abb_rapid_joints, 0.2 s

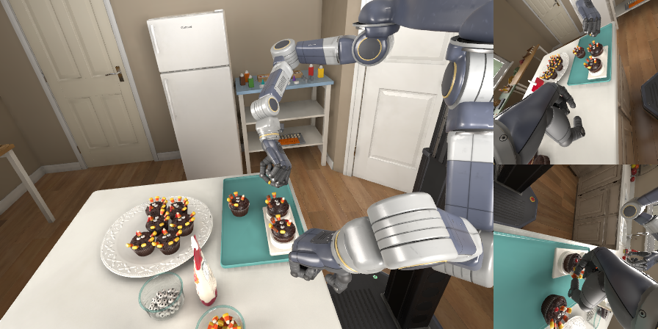R joints 35 82 -111 95 108 -40 -104, 441 -17 90, 49 25 -83, -71 67 -22, 0, tips 18 35 106, 19 54 108, 7 44 69, -10 41 61, -21 40 55. L joints 66 32 -28 99 60 -115 -63, 391 353 147, 1 0 -100, -58 81 0, 9, tips 18 -30 106, 18 -65 108, 7 -43 74, -10 -40 66, -22 -39 59. Torso joints 720. Base. Camera 495 651 575, 1 -86 -52, -99 5 -10
T_ROB_R: MoveAbsJ [34.8,82.4,-110.7,94.9,107.7,-40.4,-104.1], vmax, fine, tool0;
T_ROB_R: g_MoveTo 0.0;
T_ROB_R: Set_thumb [17.7,35.2,105.7];
T_ROB_R: Set_index [19.3,54.4,107.6];
T_ROB_R: Set_middle [6.5,44.1,68.7];
T_ROB_R: Set_ring [-9.7,41.3,60.8];
T_ROB_R: Set_little [-21.4,40.0,55.1];
T_ROB_L: MoveAbsJ [65.6,31.6,-28.3,99.2,59.5,-114.8,-62.8], vmax, fine, tool0;
T_ROB_L: g_MoveTo 8.9;
T_ROB_L: Set_thumb [17.7,-29.9,106.5];
T_ROB_L: Set_index [17.5,-64.6,107.7];
T_ROB_L: Set_middle [6.7,-43.1,74.0];
T_ROB_L: Set_ring [-10.1,-40.3,65.8];
T_ROB_L: Set_little [-21.5,-39.1,59.4];
Set_torso [720.3];
Set_base [0.0,0.0,0.0];

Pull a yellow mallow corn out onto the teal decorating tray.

T_ROB_R: MoveAbsJ [40.5,74.5,-106.4,84.4,115.9,-57.4,-131.5], vmax, fine, tool0;
T_ROB_R: Set_thumb [18.1,37.2,104.8];
T_ROB_R: Set_index [19.5,52.5,106.7];
T_ROB_R: Set_middle [6.5,43.7,68.9];
T_ROB_R: Set_ring [-9.8,41.2,61.1];
T_ROB_R: Set_little [-20.5,39.6,55.8];
T_ROB_L: MoveAbsJ [65.5,31.7,-28.3,99.2,59.6,-114.9,-62.6], vmax, fine, tool0;
T_ROB_L: g_MoveTo 9.2;
T_ROB_L: Set_thumb [17.6,-30.1,106.5];
T_ROB_L: Set_index [17.4,-64.5,107.6];
T_ROB_L: Set_middle [6.7,-43.3,73.6];
T_ROB_L: Set_ring [-10.1,-40.2,65.8];
T_ROB_L: Set_little [-20.8,-38.7,59.4];
Set_torso [719.5];
